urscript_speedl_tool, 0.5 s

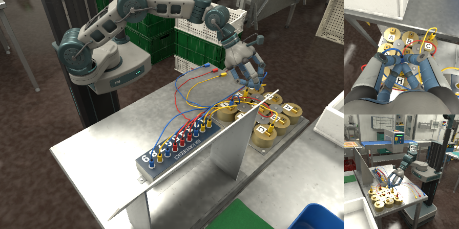R 290 583 742, 55 75 -38, -84 47 -28, 6, tips 0 -15 158, 20 0 159, 0 10 155, -9 0 155. Base. Camera 717, 0 71 71, 100 1 0

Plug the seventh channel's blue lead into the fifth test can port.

speedl(in_tool([0.000, 0.004, 0.012, 0.00, 0.00, 0.00]), a=5)
rq_move(255)
set_thumb([0.000, -0.014, 0.008])
set_index([0.024, 0.000, 0.016])
set_middle([0.000, 0.025, 0.014])
set_ring([-0.024, 0.000, 0.014])
set_base([0.000, 0.000, 0.000])
